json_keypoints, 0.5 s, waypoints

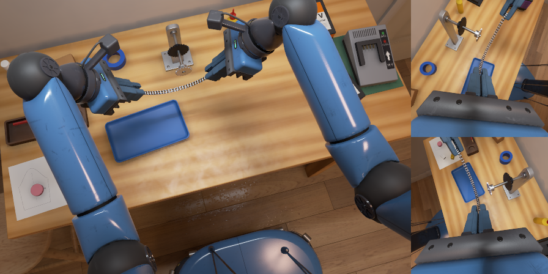R 585 18 201, 10 55 -83, 98 -19 0, 6. L 583 188 200, 14 -54 -83, -96 -27 1, 6. Camera 258 114 851, 28 -7 -96, -25 -97 -1
{"right": {"points": [572.5, -47.8, 300.7, 572.1, 20.2, 200.9, 598.0, 15.2, 200.9]}, "left": {"points": [566.1, 252.2, 299.9, 570.7, 184.3, 200.2, 596.0, 191.5, 199.9]}}

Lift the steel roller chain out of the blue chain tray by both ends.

{"right": {"points": [607.3, -89.5, 322.9, 597.9, -20.7, 224.5, 618.1, -20.9, 224.5]}, "left": {"points": [609.0, 236.4, 321.6, 599.8, 167.2, 223.4, 619.8, 167.4, 223.4]}}
